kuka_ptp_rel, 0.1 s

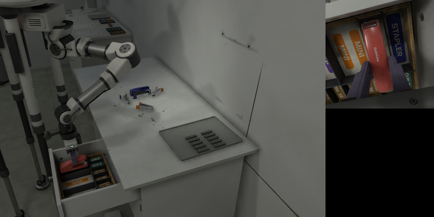R joints 15 94 119 123 104 64 12, 362 -351 96, 1 0 -100, -48 88 0, 29. Torso joints 607. Base. Camera 843 -1331 942, -8 86 -50, 100 9 0

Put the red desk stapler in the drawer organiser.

GRIP(20.0)
